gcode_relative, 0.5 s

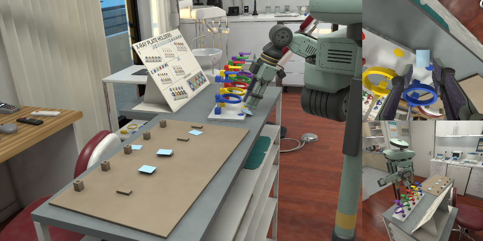R 555 -109 57, 32 27 -91, -82 56 -12, 38. Base. Camera -137 894 468, 67 -64 -37, -71 -70 -7

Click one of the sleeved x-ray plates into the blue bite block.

G91 G1 X8.1 Y6.7 Z-22.8 A0.2 B-0.1 C0.0 S38.3
